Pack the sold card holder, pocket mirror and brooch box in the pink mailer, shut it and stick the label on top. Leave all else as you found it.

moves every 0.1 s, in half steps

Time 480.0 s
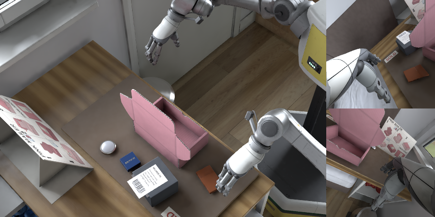C555 R493858565500600500420500440104t509490633i525612635m507613635r489613631e540859648 L546851431500600500580500561104t509510633i525388635m506387635r489387631e641831405

R502498499 L504498499
R507498491496496499500t501503501i500497501m500496500r500496500 L511504497500502500500t501496501i500504501m500504500r500504500
R513500477486492498500t501507501i500493501m500493500r500493500 L521512493501504502500t501493501i500507501m500507500r500507500
R521502454474486495500t502510500i500490500m500490500r500490500 L539524488505508504500t502491500i500509500m500510500r500510500
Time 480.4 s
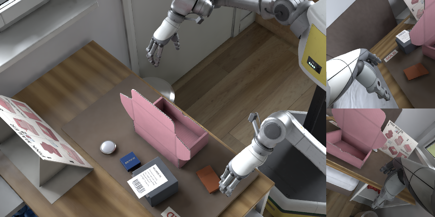C555 R494858563501600495422498437099t509493634i525608636m507609635r489609631e540861647 L548853430500600500580500559098t509506634i525392636m506391635r489391631e644832404

R528504431465478492500t502510500i500490499m500490500r500490500 L555536482507512504500t502490500i500510500m500511500r500510500
R532504418457472490500t500502499i500497499m500495500r500495500 L567546477509514505500t500496500i500501500m500502500r500505500
R533508412453470489500t500503500i500498500m500496500r500496500 L574552475509516505500t501479500i499511501m500507500r500504500
R533510412453470489500t500503500i500497500m500499500e518586438 L578554474509516505500t500498500i500502500m500502500
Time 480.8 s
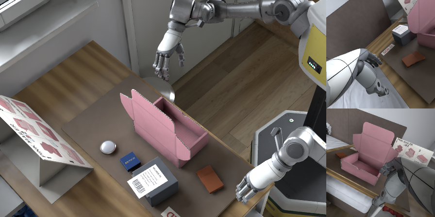C555 R501860543514592464437480425081t511502634i525600635m506599635r489599631e542875639 L563864425496600507587500549070t512489635i524404637m506402635r489400631e663839400

R533510412453470489500t500512501i500493501m500497500e522586431 L580554475509516505500i500501499m500503500
R533510412453472489500t500502500i500499500m500499500 L576552476509516505500i501497499
R533510414453472489500m500499500 L569548478509516505500
R527510427459476490500 L555540482510512503500
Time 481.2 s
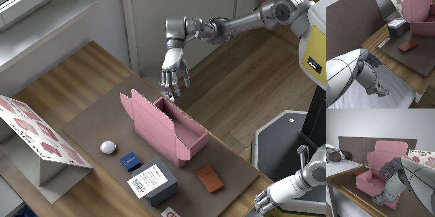C555 R509862523531574441451459423076t511506634i525597635m506598635r489598631e547892624 L578875420494599514592500539077t511496634i525402636m506402635r489401631e687843399

R519506447471484494500 L539528486506508502500
R511504470485492496500t500499500 L524516494504504501500
R505502489492496498500 L511504499502502501500
hold
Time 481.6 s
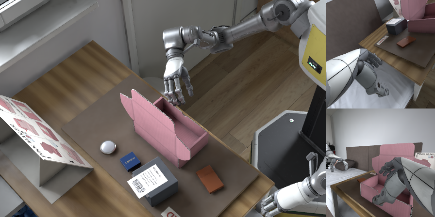C555 R511862516537567435455452425077t511505634i525598635m506598635r489598631e550898617 L582878419493598516593500536077t511496634i525402636m506402635r489401631e696843400

hold
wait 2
R501496502
R503496503 L503498503
hold
